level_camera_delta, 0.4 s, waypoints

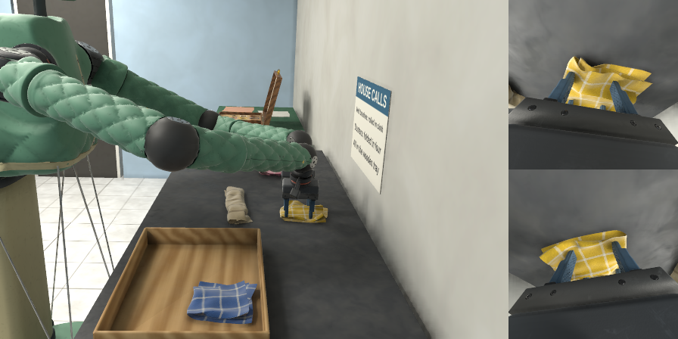R 154 563 1365, 1 97 24, -100 0 7, 66. L 157 564 1447, -1 97 -24, 100 -1 -6, 66. Base. Camera 1431, 1 29 96, 100 -2 0

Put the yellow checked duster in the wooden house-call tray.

R504504500499501499497 L502504500500499501495 B500500500
